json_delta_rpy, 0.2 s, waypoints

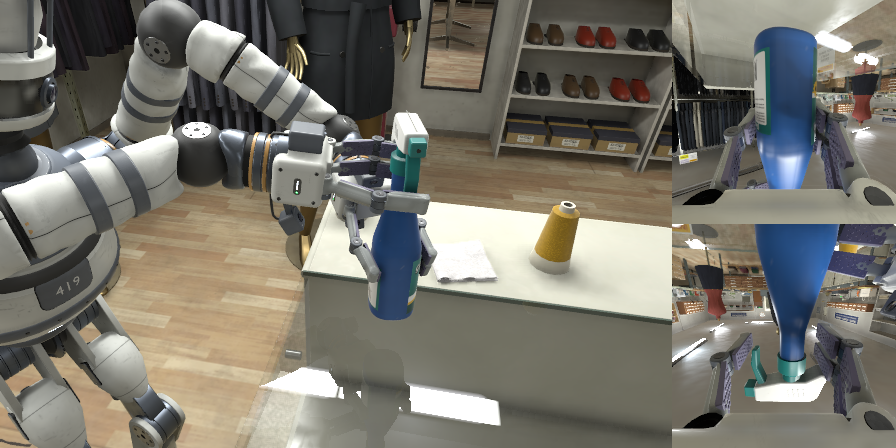R 595 161 254, 86 49 -11, -50 87 0, 79. L 590 162 140, 75 -59 -31, 62 79 0, 59. Camera 766 -275 507, -43 71 -56, 85 53 2

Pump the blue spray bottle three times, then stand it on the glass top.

{"right": {"position": {"x": -0.9, "y": -0.1, "z": 0.7}, "rotation": {"roll": -0.1, "pitch": 0.0, "yaw": 0.5}, "grip": 0.32}, "left": {"position": {"x": 0.1, "y": 0.1, "z": 1.9}, "rotation": {"roll": -0.2, "pitch": -0.1, "yaw": -0.2}, "grip": 0.40}}
